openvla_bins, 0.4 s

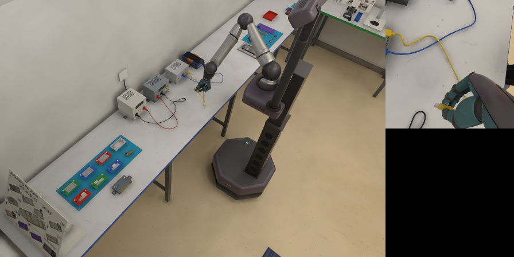R 33 -275 2137, -69 59 42, 56 8 83, 3, tips 14 37 124, 22 53 125, 6 56 125, -10 43 56, -22 41 51. Base. Camera 1612, 8 -61 -79

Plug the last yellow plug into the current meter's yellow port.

87 139 128 86 88 132 0 128 128 128 128 128 128 128 128 128 128 128 128 128 128 128 128 128 128
